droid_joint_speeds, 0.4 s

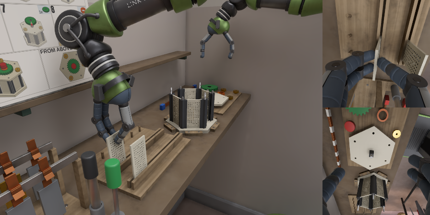R joints 0 -1 99 22 -63 164, 514 -157 202, -6 20 -98, -96 -28 0, 100, tips 0 -59 145, 12 58 147, -12 57 146. L joints 29 31 40 -14 -105 -22, 491 470 103, 5 0 -100, -99 -10 -5, 1, tips 0 9 146, 12 -9 147, -12 -9 147. Torso joints 842. Base. Camera 134 777 351, 55 -75 -36, -81 -58 -3

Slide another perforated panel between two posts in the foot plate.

[0.00, 0.00, 0.00, 0.00, 0.00, 0.00, 0.21, 0.000, 0.000, 0.000, 0.000, 0.000, 0.000, 0.000, 0.000, 0.000, 0.00, -0.06, 0.19, -0.01, -0.13, -0.03, 1.00, 0.000, -0.016, -0.010, 0.000, 0.010, -0.008, 0.000, 0.010, -0.008, 0.000, 0.000, 0.000, 0.000]
